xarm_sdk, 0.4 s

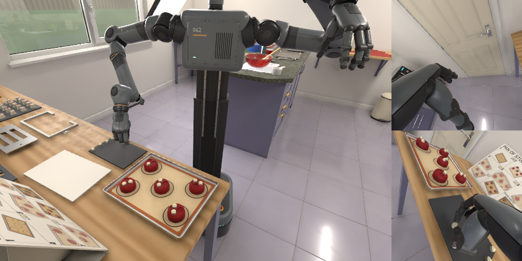R 372 -345 31, 0 1 -100, 98 20 1, 2, tips 17 32 107, 25 55 109, 6 44 67, -13 41 59. L 440 357 445, 0 -2 -100, -97 -24 0, 96, tips 17 13 122, 29 -106 123, 6 -107 125, -18 -107 121. Base. Camera 1081 56 572, -84 -11 -53, -14 99 2
right.set_servo_cartesian([372.3, -344.5, 30.5, 179.6, -0.5, 101.6])
right.set_gripper_position(14)
right.move_thumb(16.9, 31.8, 106.8)
right.move_index(24.7, 55.5, 108.9)
right.move_middle(5.6, 44.2, 67.3)
right.move_ring(-13.3, 40.6, 59.2)
left.set_servo_cartesian([439.6, 357.4, 445.4, 179.7, -0.8, -75.9])
left.set_gripper_position(850)
left.move_thumb(16.9, 12.7, 122.0)
left.move_index(29.1, -106.0, 123.5)
left.move_middle(5.6, -106.9, 124.6)
left.move_ring(-18.0, -107.0, 121.0)
base.move(0.0, 0.0, 0.0)

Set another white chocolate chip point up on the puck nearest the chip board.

right.set_servo_cartesian([414.1, -292.1, 63.5, 180.0, -0.6, 112.3])
right.set_gripper_position(0)
right.move_thumb(18.2, 37.3, 104.7)
right.move_index(24.8, 50.1, 106.1)
right.move_middle(5.6, 44.2, 63.8)
right.move_ring(-13.3, 41.7, 57.1)
left.set_servo_cartesian([439.8, 357.6, 445.2, 179.7, -0.9, -75.9])
